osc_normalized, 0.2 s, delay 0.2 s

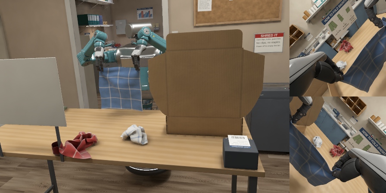R 597 -97 313, 0 0 -100, 99 17 0, 0, tips 15 40 124, 22 52 125, 4 52 124. L 595 135 313, 0 0 -100, -99 14 0, 0, tips 14 -39 125, 20 -47 124, 4 -47 126. Base. Camera 1977 568 536, -93 -27 -27, -26 96 -7

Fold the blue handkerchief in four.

[0.000, 0.000, 0.000, 0.000, 0.000, 0.000, 1.00, 0.000, 0.000, 0.000, 0.000, 0.000, 0.000, 0.000, 0.000, 0.000, 0.000, 0.000, 0.000, 0.000, 0.000, 0.000, 1.00, 0.000, 0.000, 0.000, 0.000, 0.000, 0.000, 0.000, 0.000, 0.000, 0.000, 0.000, 0.000]
